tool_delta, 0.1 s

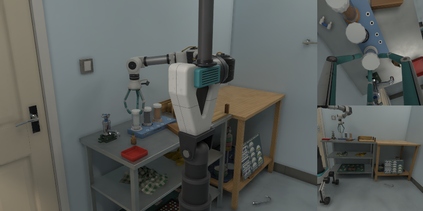R -146 547 1606, 0 100 2, -16 2 -99, 60, tips 0 -37 198, 31 18 199, -31 18 199. Base. Camera 1506, 0 30 95, 100 1 0

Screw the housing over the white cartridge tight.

R500500499500500428501t500500500i501500500m499501500 B500500500
